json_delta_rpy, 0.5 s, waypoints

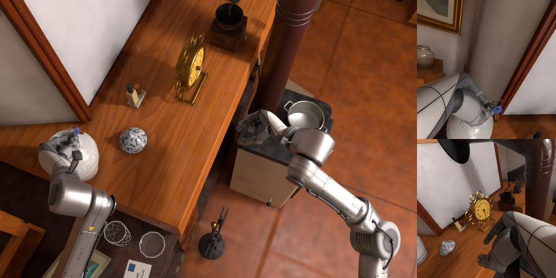R 571 316 1562, -37 65 -67, 90 42 -9, 13, tips 15 30 134, 17 71 135, 7 47 80, -11 44 71. L 362 729 1613, 76 8 -64, 11 -99 1, 0, tips 18 -44 133, 18 -58 135, 7 -49 68, -11 -47 60. Camera 129 243 2596, 35 14 -93, 38 -93 1

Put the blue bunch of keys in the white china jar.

{"right": {"position": {"x": -0.2, "y": 0.3, "z": 0.3}, "thumb": {"thumb_x": 0.1, "thumb_y": -0.4, "thumb_z": 0.0}, "index": {"index_x": -0.1, "index_y": -0.1, "index_z": -0.1}, "middle": {"middle_x": 0.4, "middle_y": 0.4, "middle_z": -0.3}, "ring": {"ring_x": 0.0, "ring_y": 0.1, "ring_z": -0.7}}, "left": {"position": {"x": -18.9, "y": 39.3, "z": 0.3}, "rotation": {"roll": 1.1, "pitch": -1.7, "yaw": 8.5}, "thumb": {"thumb_x": 10.0, "thumb_y": -36.0, "thumb_z": -20.0}, "index": {"index_x": 8.0, "index_y": 35.0, "index_z": -21.0}, "middle": {"middle_x": 0.0, "middle_y": 0.1, "middle_z": -0.8}, "ring": {"ring_x": 0.0, "ring_y": 0.0, "ring_z": 0.1}}}
